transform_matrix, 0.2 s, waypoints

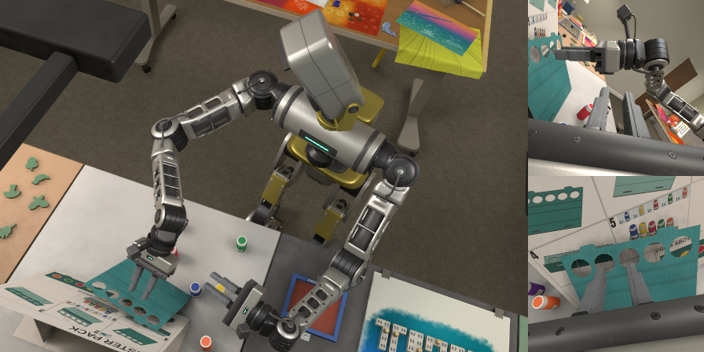R 669 -152 156, 73 6 -68, 9 -100 0, 29. L 559 -10 211, 0 -100 0, -85 0 53, 20. Base. Camera 781 193 1240, -45 -23 -86, -57 82 8
right matrix: 0.675 0.087 0.732 0.669 0.061 -0.996 0.062 -0.152 0.735 0.003 -0.678 0.156; gripper: 0.029
left matrix: 0.529 -0.848 0.003 0.559 0.000 -0.004 -1.000 -0.010 0.848 0.529 -0.002 0.211; gripper: 0.020
base: 0.000 0.000 0.000

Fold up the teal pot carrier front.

right matrix: 0.678 0.089 0.729 0.680 0.058 -0.996 0.068 -0.152 0.732 -0.003 -0.681 0.144
left matrix: 0.529 -0.848 0.003 0.559 0.000 -0.003 -1.000 -0.010 0.848 0.529 -0.001 0.212
